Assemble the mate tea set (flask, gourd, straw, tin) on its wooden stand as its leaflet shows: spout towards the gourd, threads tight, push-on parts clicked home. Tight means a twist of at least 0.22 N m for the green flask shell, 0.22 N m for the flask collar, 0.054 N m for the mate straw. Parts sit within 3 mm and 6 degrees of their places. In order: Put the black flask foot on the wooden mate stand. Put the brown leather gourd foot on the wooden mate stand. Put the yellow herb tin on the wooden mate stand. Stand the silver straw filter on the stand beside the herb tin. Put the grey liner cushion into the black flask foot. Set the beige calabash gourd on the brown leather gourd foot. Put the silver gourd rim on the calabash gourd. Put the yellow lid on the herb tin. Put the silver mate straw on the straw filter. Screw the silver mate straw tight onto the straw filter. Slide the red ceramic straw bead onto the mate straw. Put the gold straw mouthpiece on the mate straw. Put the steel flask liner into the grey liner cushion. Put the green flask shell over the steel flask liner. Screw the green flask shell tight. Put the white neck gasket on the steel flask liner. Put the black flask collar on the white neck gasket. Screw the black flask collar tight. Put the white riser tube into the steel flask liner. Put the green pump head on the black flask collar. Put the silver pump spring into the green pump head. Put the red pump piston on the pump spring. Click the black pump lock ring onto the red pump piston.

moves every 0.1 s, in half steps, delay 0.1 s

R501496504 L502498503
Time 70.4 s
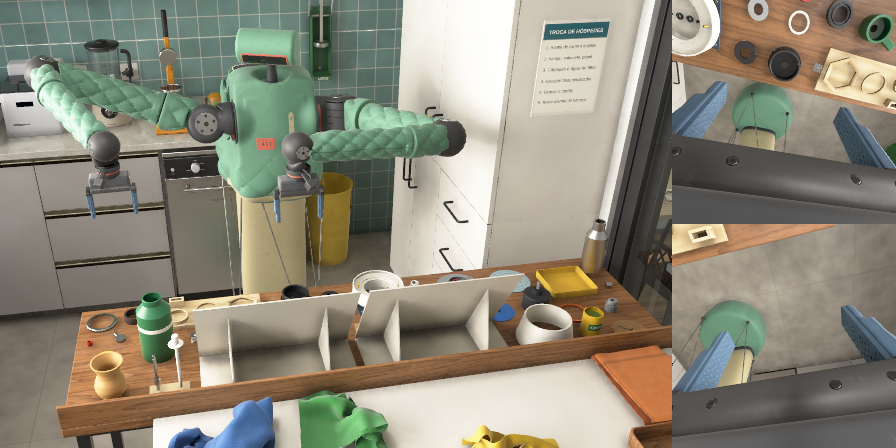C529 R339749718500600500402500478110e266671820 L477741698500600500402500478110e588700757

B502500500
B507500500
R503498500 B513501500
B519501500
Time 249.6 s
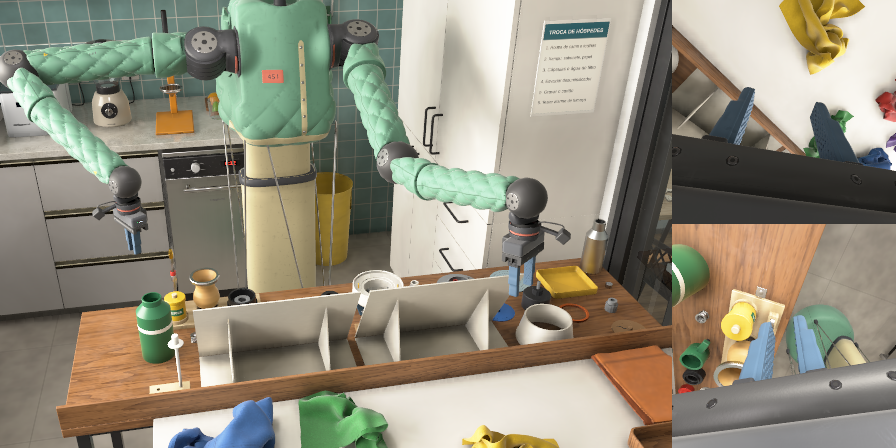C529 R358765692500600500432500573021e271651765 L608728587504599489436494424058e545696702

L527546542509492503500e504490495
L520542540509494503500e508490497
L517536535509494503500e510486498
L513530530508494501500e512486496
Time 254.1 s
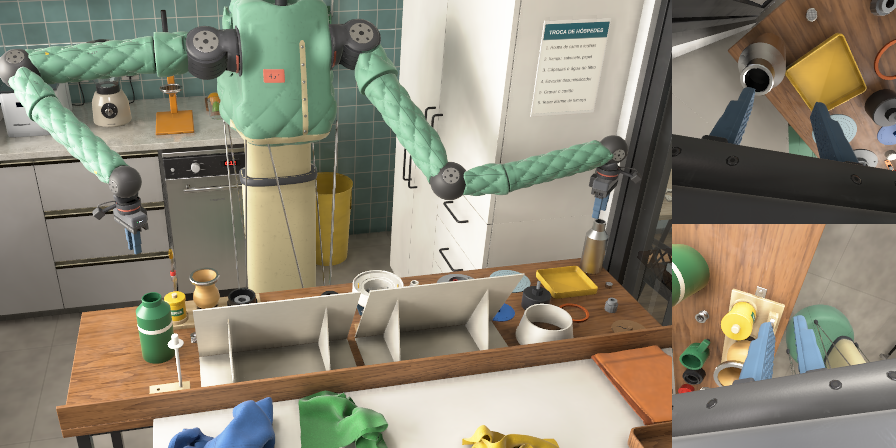C529 R358765692500600500432500573021e271652764 L715764752500600500440500420058e593730746

L511516519499502498500
hold
L497498500500500500500
L498498501
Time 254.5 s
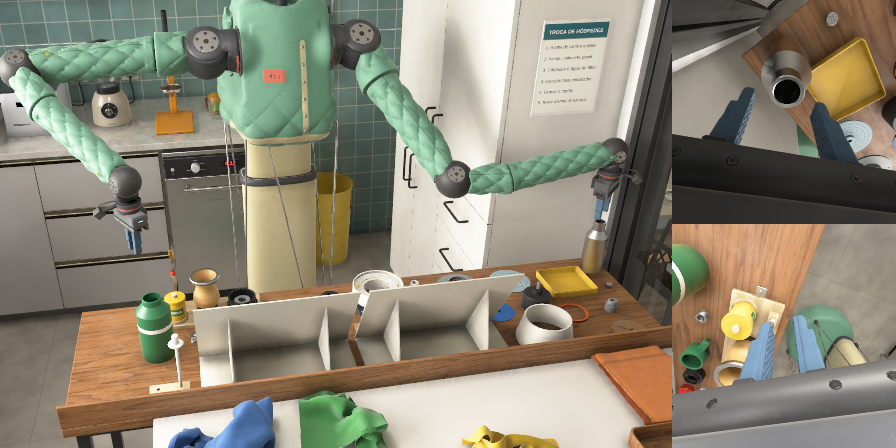C529 R358765692500600500432500573021e271652764 L717768756500600500439500421058e594731748

L501502502
L503518500
L503536498
L502544499
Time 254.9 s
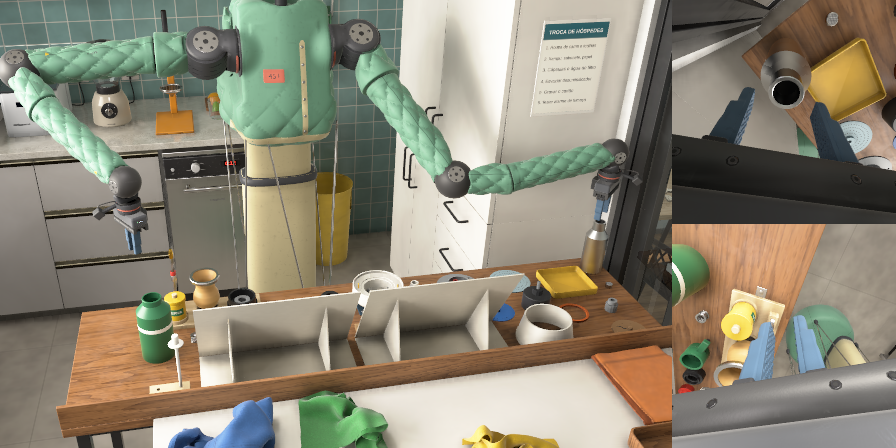C529 R358765692500600500432500573021e271652764 L717770756500600500440500420058e594732749

L500540500
L500530503
L500518503
L500508503
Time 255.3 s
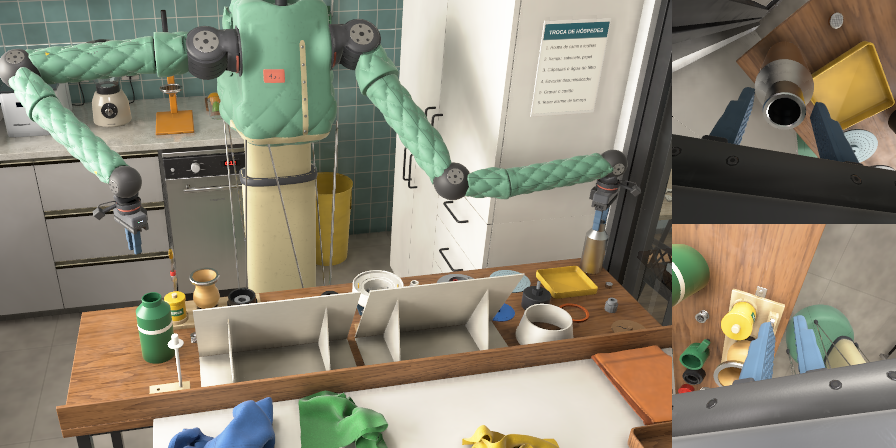C529 R358765692500600500432500573021e271652764 L718778755500600500440500420058e593734750

hold
hold
L501498502500500500475
hold
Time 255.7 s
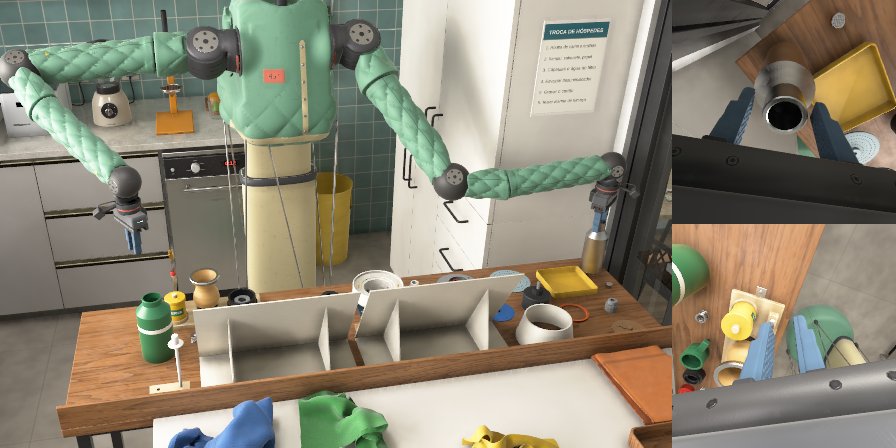C529 R358765692500600500432500573021e271652764 L718779755500600500440500420058e593734750

hold
hold
L500498503500500500491
L500498503500500500490
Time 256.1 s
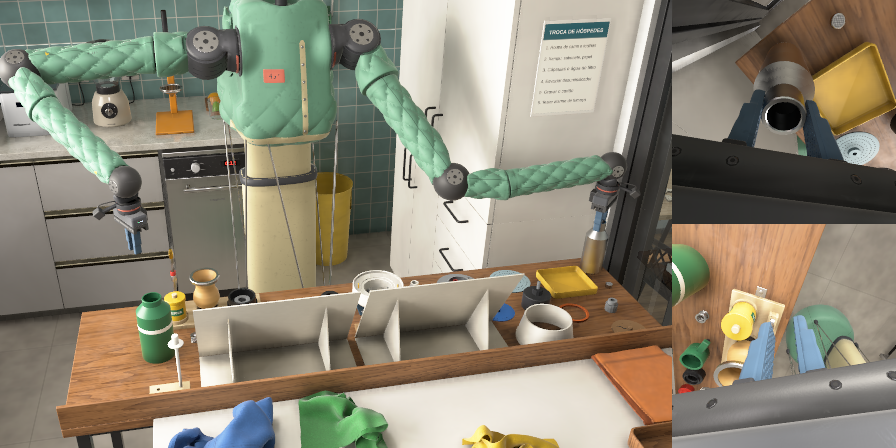C529 R358765692500600500432500573021e271652764 L718779755500600500440500420039e593734750

L500498503500500500490
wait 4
L500500500
hold
hold
